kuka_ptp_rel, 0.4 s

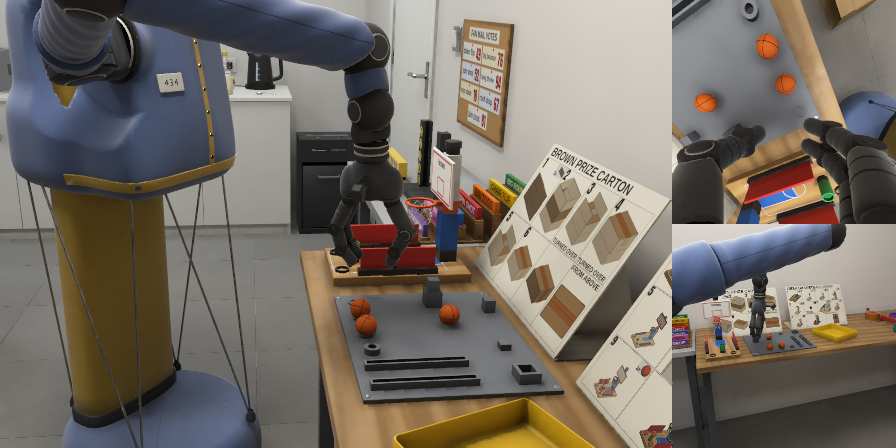R joints 109 38 -114 107 -70 12 -30, 753 -188 99, 1 8 -100, -99 -13 -2, 48, tips 0 -36 177, 15 35 178, -15 35 178. Torso joints 609. Base. Camera 1294 -1224 534, -49 82 -31, 86 52 2

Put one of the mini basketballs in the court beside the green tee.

PTP_REL {A1 1.51, A2 0.21, A3 -4.88, A4 -1.88, A5 0.80, A6 0.18, A7 -24.81}
GRIP(47.7)
SET_torso({t1 -1.6})
